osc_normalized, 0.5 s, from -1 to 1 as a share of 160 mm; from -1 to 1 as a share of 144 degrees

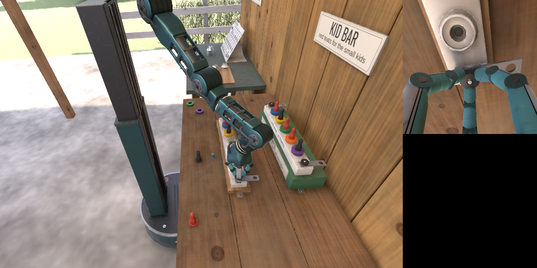R 332 -379 72, 3 -5 -100, 70 -71 6, 18, tips 0 -16 151, 14 8 151, -17 10 152. Base. Camera 155 -908 747, 5 77 -64, 99 -11 -5

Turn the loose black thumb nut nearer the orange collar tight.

[0.001, -0.008, -0.006, 0.024, 0.002, -0.423, 0.47, 0.000, 0.000, 0.000, 0.001, 0.007, 0.001, 0.000, 0.006, 0.000, 0.000, 0.000, 0.000]
